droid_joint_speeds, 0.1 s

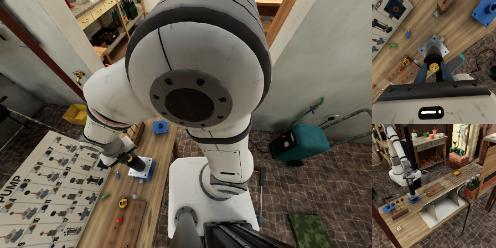R joints -76 14 126 0 41 -145, 159 388 241, 0 -1 -100, 66 -75 1, 33. Torso joints 532. Base. Camera -8 147 788, 52 -3 -85, -5 -100 0

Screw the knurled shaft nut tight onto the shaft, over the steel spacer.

[0.00, 0.01, -0.01, 0.00, 0.00, -0.02, 0.83, 0.000, 0.000, 0.000, 0.00]
